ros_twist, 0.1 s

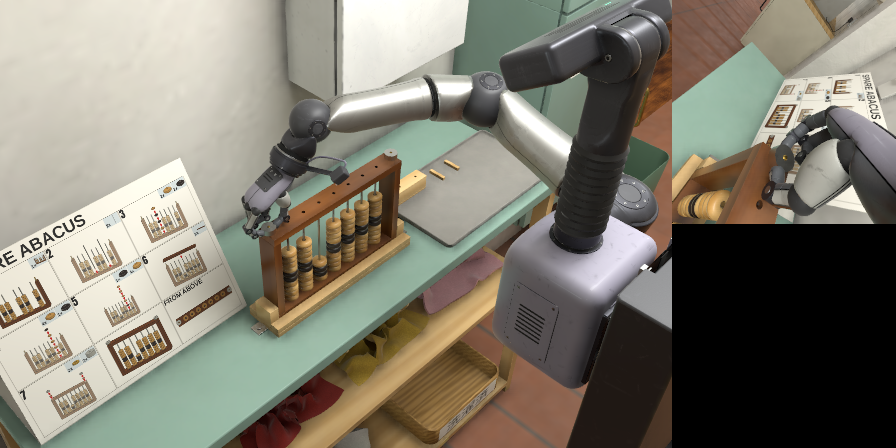R 492 167 210, 0 0 -100, 16 99 0, 9, tips 11 23 91, 15 54 92, 5 37 56, -8 34 51. Base. Camera -277 762 1086, 54 -52 -66, -70 -71 0

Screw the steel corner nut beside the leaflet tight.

twist: {linear: {x: 0.000, y: 0.000, z: 0.000}, angular: {x: 0.00, y: 0.00, z: 0.00}}
gripper: {position: 0.000}
thumb: {thumb_x: 0.000, thumb_y: 0.000, thumb_z: 0.000}
index: {index_x: 0.000, index_y: 0.000, index_z: 0.000}
middle: {middle_x: 0.000, middle_y: 0.000, middle_z: 0.000}
ring: {ring_x: 0.000, ring_y: 0.000, ring_z: 0.000}
cmd_vel: {linear: {x: 0.000, y: 0.000}, angular: {z: 0.00}}
